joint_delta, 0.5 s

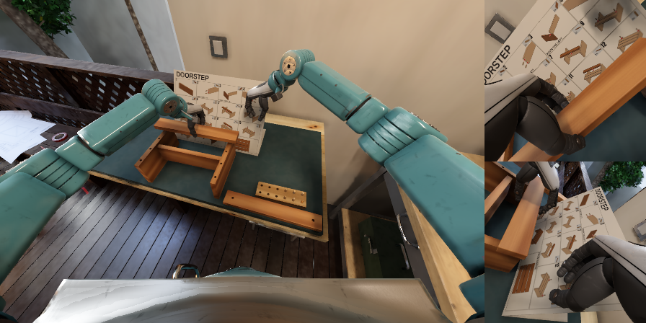R joints 79 14 -64 58 74 -65 -14, 622 -52 216, 0 0 -100, 64 77 0, 22, tips 15 28 124, 21 65 125, 4 65 126. L joints 64 32 -59 86 42 -69 31, 606 172 168, 5 3 -100, -97 25 -4, 46, tips 15 -17 124, 21 -77 125, 4 -78 125. Torso joints 407. Base. Head 0 52. Camera 114 0 582, 62 0 -78, 0 -100 0

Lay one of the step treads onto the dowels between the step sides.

R500500500501500500501501t500500500i500500500m500500500 L499497499496498503500485t502470492i499520496m500511498 B500500500 E500499
